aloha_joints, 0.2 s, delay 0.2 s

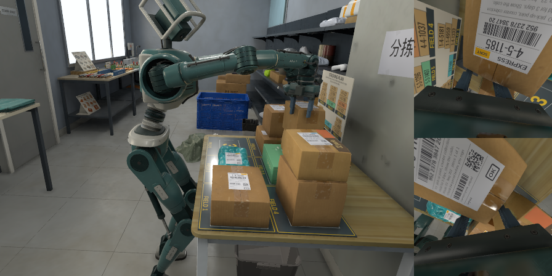R joints 106 10 -113 45 115 -89 -15, 607 -126 1033, -3 -3 -100, 73 -69 0, 64. L joints 103 5 -108 50 93 -72 -41, 664 62 1025, 37 6 -93, -93 -5 -37, 44. Torso joints 397. Base. Camera 252 -1247 1307, -3 94 -34, 100 4 3
[1.792, 0.090, -1.886, 0.880, 1.616, -1.262, -0.711, 0.40, 1.844, 0.168, -1.973, 0.792, 2.000, -1.559, -0.254, 0.58, 0.397, 0.000, 0.000, 0.000]

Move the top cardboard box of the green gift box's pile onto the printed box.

[1.793, 0.069, -1.880, 0.864, 1.620, -1.267, -0.709, 0.40, 1.840, 0.145, -1.965, 0.766, 2.003, -1.564, -0.274, 0.53, 0.397, 0.000, 0.000, 0.000]
